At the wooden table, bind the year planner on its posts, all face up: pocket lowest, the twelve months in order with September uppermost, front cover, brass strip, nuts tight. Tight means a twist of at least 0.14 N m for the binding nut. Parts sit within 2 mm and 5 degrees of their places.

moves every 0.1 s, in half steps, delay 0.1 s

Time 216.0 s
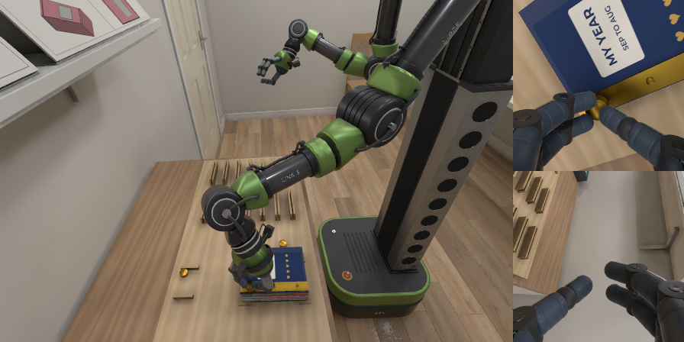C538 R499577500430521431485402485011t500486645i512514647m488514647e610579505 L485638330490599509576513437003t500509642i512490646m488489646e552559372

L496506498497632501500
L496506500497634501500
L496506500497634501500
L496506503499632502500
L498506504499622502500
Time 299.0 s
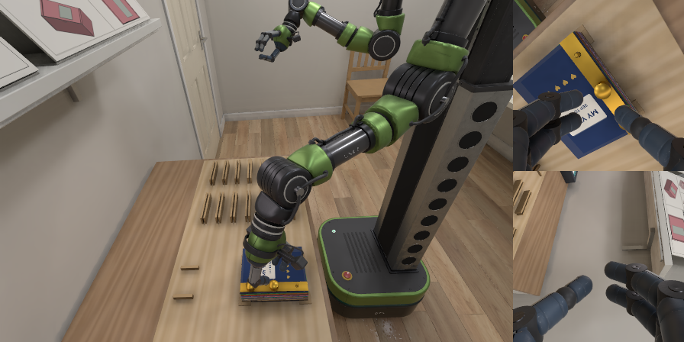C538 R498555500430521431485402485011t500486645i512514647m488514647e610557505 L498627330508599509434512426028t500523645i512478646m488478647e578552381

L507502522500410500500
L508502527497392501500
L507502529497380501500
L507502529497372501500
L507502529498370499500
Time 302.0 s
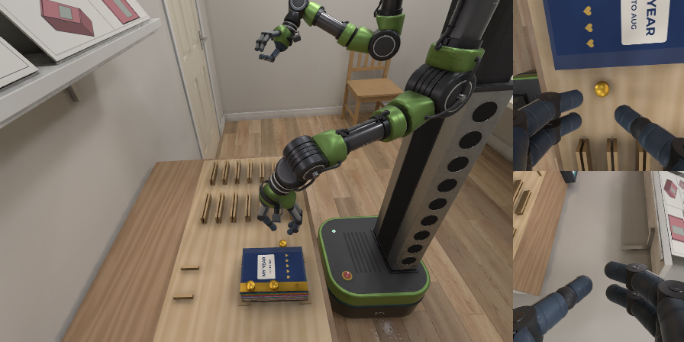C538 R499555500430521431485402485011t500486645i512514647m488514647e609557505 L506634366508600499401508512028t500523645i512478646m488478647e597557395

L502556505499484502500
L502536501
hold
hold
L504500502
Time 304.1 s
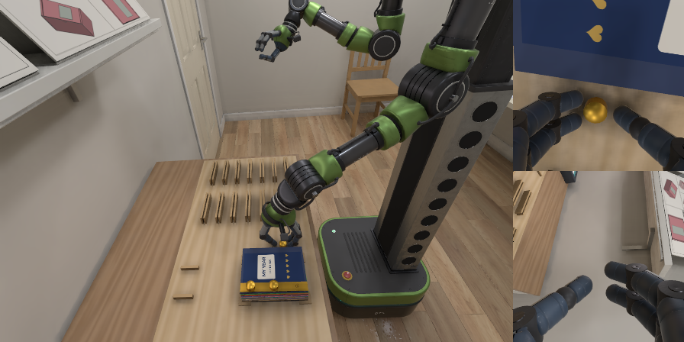C538 R499555500430521431485402485011t500486645i512514647m488514647e609557505 L505652367506600500400506497026t500522645i512478646m488479647e592556393

Lt500495500i500504500m500505500
L506502501t500494500i500504500m500505500
Lt500494500i500504500m500505500
Lt500499500i500504501m500501500
Lt500498499i500500501m500502499
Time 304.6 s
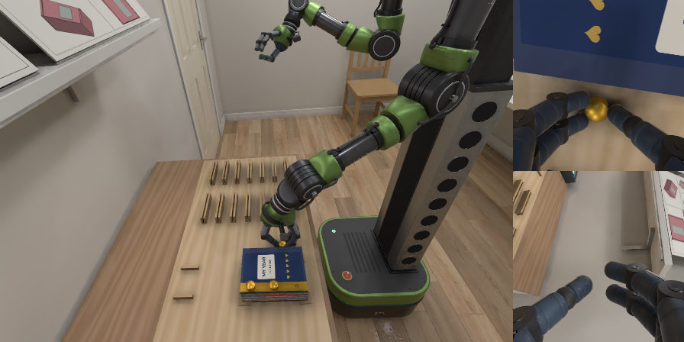C538 R499555500430521431485402485011t500486645i512514647m488514647e609557505 L505652367506600500400506497015t500516646i512484646m488484647e592556393

Lt500495498i500502499m500504498
Lt500491497i500504498m500507498
Lt500489496i500506497m500508497
hold
L504494500i500506497
L504482500t500491497
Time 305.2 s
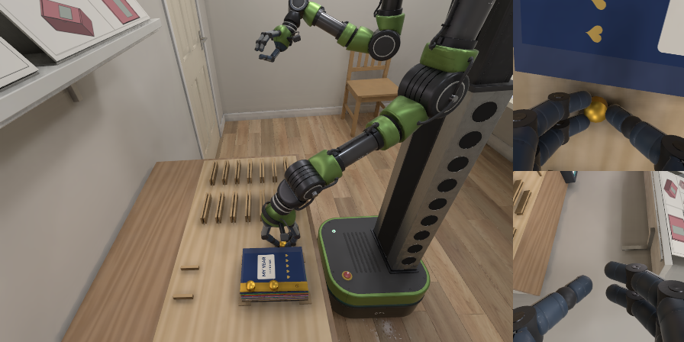C538 R498555500430521431485402485011t500486645i512514647m488514647e609557505 L506652367507600500400507497012t500515645i512485646m488485647e592556393

L502462501
L502442501
L503424490500498500500
L507412474500494500500
L509424444500484500500
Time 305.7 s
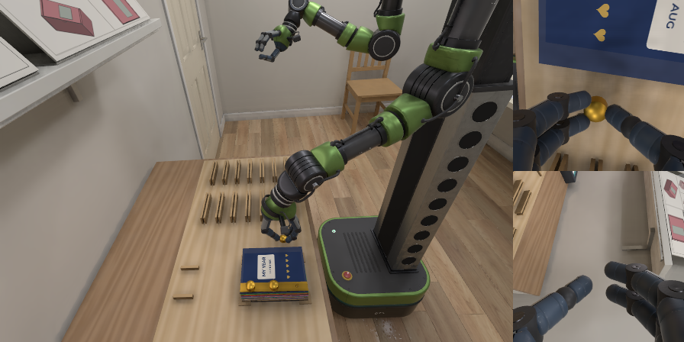C538 R498555500430521431485402485011t500486645i512514647m488514647e610557505 L506644367507600500400507497012t500515645i512485646m488485647e596556394

L513450412500476500500
L515478390501470498500
L515492381500468500500
L514498388500468500500
L515502404500472500500
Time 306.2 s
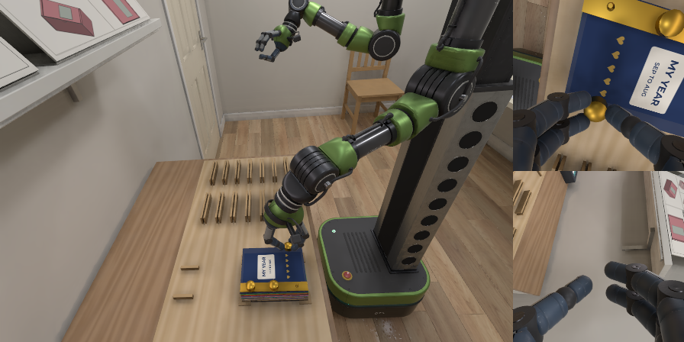C538 R499555500430521431485402485011t500486645i512514647m488514647e609557505 L508634350507600502402507480012t500514645i512485646m488485647e595556392

L512504425498478499500
L509508444498484499500
L506506463
hold
L502500492
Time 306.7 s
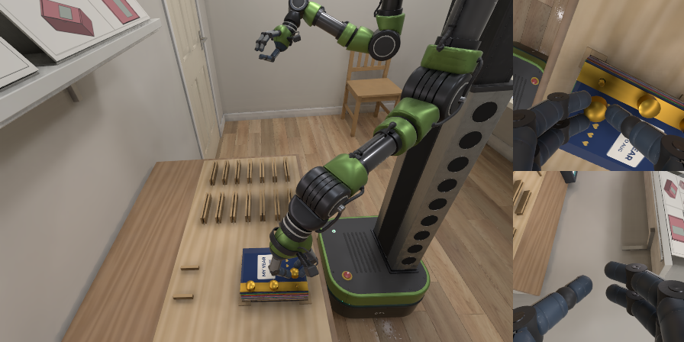C538 R499555500430521431485402485011t500486645i512514647m488514647e610557505 L510636334507600503406507465012t500514645i512485646m488485647e590555387

hold
hold
hold
L505502496
L506504489
L507506486
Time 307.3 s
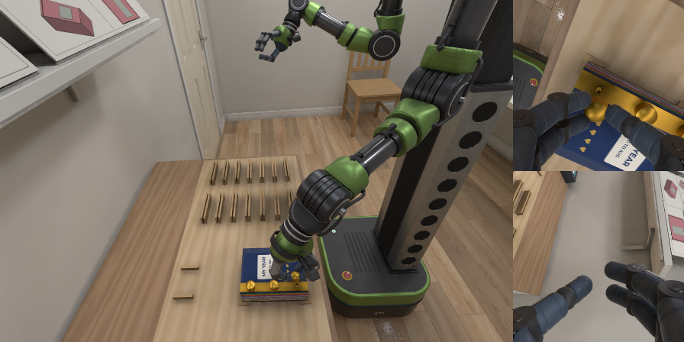C538 R499555500430521431485402485011t500486645i512514647m488514647e610557505 L510636332507600503407507465012t500514645i512485646m488485647e590555387

L507508486
L506508489
L503510495
L503510499
L502508501499502502500
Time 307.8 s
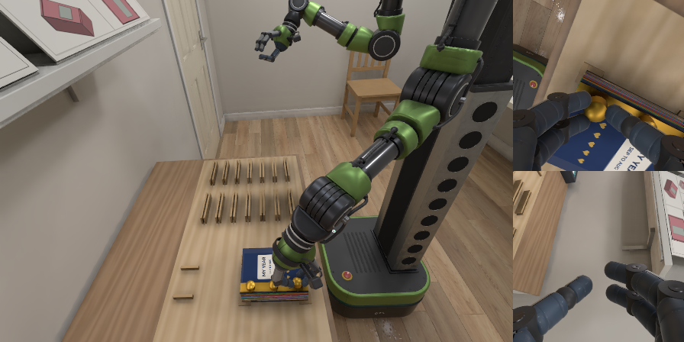C538 R498555500430521431485402485011t500486645i512514647m488514647e610557505 L511639330507600503407507465012t500514645i512485646m488485647e589555385

L502504501499520502500
L502502501500544500500
L501500503500578500500
L501500503500604500500
L501500503500620500500
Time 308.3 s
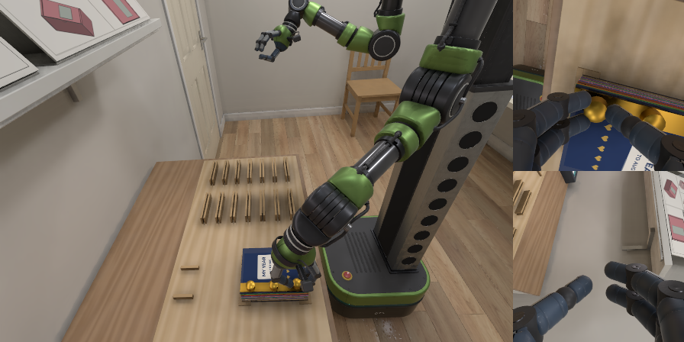C538 R499555500430521431485402485011t500486645i512514647m488514647e610557505 L511639330508600500400508502012t500515645i512485646m488486646e587554383

L503498504500628500500
L503498504502630501500
L504498502502632501500
L504498502502632501500
L504498500502632501500
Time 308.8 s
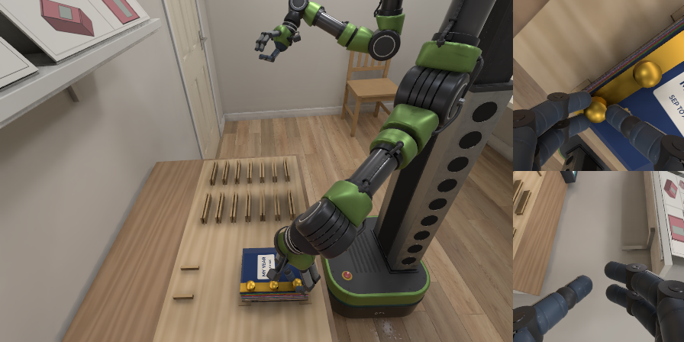C538 R499555500430521431485402485011t500486645i512514647m488514647e610557505 L511639331505600494435508576012t500515645i512485646m488486646e581551376

L504498500501630498500
L504498500501630498500
L505498498501630498500
L505498498501632498500
L505498498499632497500
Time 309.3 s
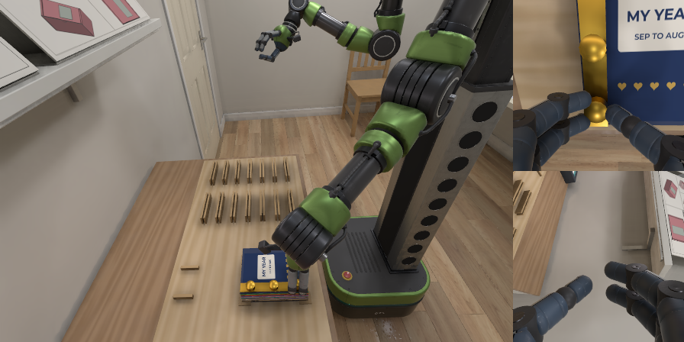C538 R499555500430521431485402485011t500486645i512514647m488514647e610557505 L512639331496600493533508594012t500515645i512485646m488486646e568544367

L505498496499632497500
L505498496499630497500
L503498495499630497500
L503498495498632499500
L501498494496632498500
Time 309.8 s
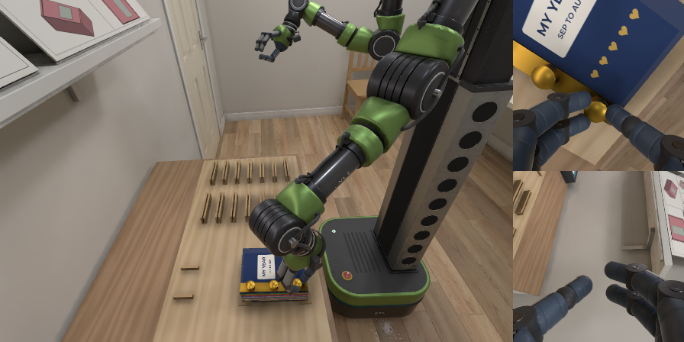C538 R498555500430521431485402485011t500486645i512514647m488514647e610557505 L513639330492600499596508528012t500515645i512485646m488486646e563543369

L500498496496632500500
L500500496496632500500
L498500495497632501500
L497498496496632500500t500492497i500507497m500506498
L497498496496630500500
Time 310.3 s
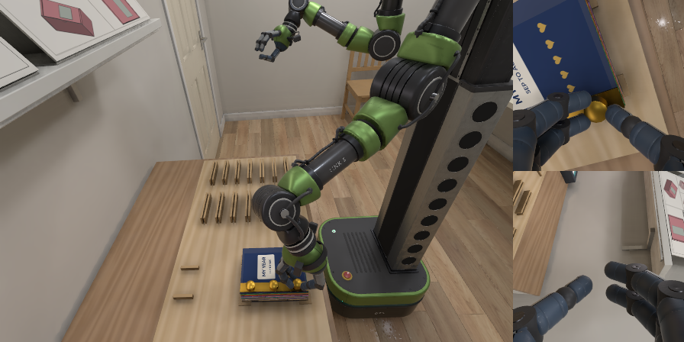C538 R499555500430521431485402485011t500486645i512514647m488514647e610557505 L512639329494600506578508437012t500515645i512485646m488486646e570548377

L496498498496630500500
L496500498497632501500
L496500498497632501500
L497498501497630501500
L499498502499626502500
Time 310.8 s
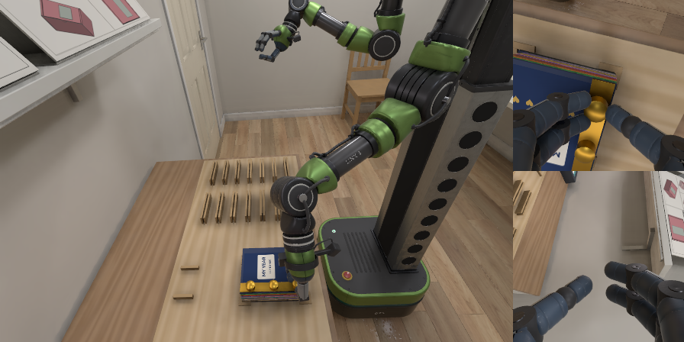C538 R499555500430521431485402485011t500486645i512514647m488514647e609557505 L512639329501600508493508401012t500515645i512485646m488486646e582553384

L499500502498612504500
L501500503498594504500
L502498501496560503500
L502498501
hold
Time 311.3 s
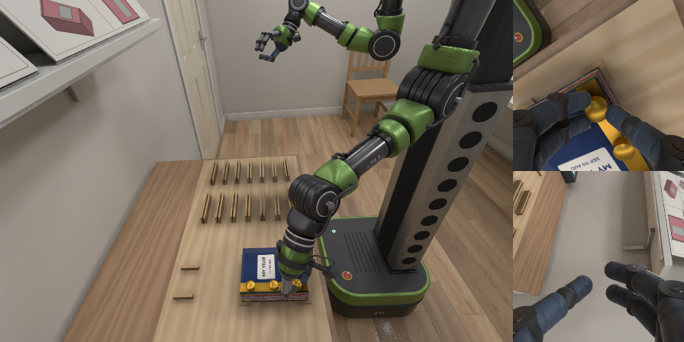C538 R499555500430521431485402485011t500486645i512514647m488514647e609557505 L511639329504600505439507421012t500515645i512485646m488486646e587555386

hold
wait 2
L502496501503500499500t500496499i500504499m500503499
L502494501506500497500t500499500i500501500m500501500
L502490501507500495500t500501500i500498500m500499500
L503486499507496495500t500503500i500497500m500497500
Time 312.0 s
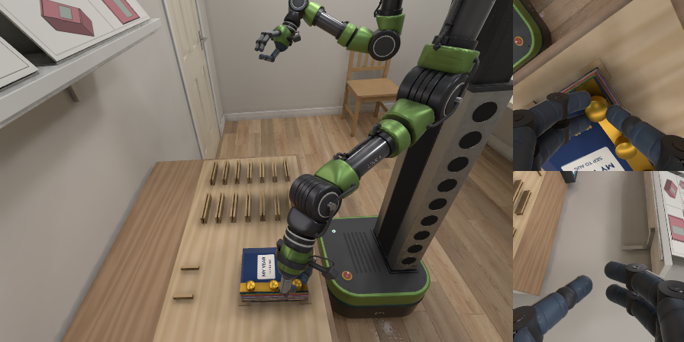C538 R499555500430521431485402485011t500486645i512514647m488514647e610557505 L511639329505600507437509423014t500516646i512484646m488485647e587554385

L503484499505476496500t500503500i500496500m500496500
L503484499504450497500t500504500i500498500m500496500
L504488497501414498500i500499500m500497500
L505492496500384500500t500502500i500499501m500498500
L505494496500364500500
